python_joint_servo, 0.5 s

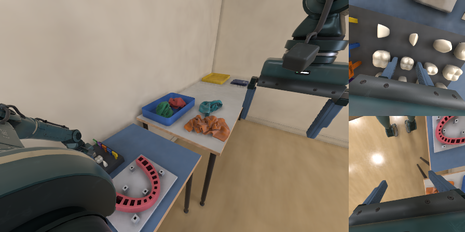R joints 125 11 -94 80 -56 98 -109, 417 6 493, 0 0 -100, 0 100 0, 110. L joints 23 96 -79 69 125 -42 51, 195 689 58, 0 -1 -100, -100 -5 0, 49. Torso joints 435. Base. Camera 103 52 646, 70 49 -52, 58 -82 0
right.servo_j([2.187, 0.187, -1.646, 1.398, -0.980, 1.714, -1.911])
right.gripper.move(0.110)
left.servo_j([0.395, 1.667, -1.380, 1.207, 2.179, -0.739, 0.891])
left.gripper.move(0.049)
torso.move(0.435)
base.move(0.000, 0.000, 0.000)

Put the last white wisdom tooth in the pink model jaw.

left.servo_j([0.393, 1.658, -1.382, 1.200, 2.179, -0.734, 0.891])
left.gripper.move(0.029)
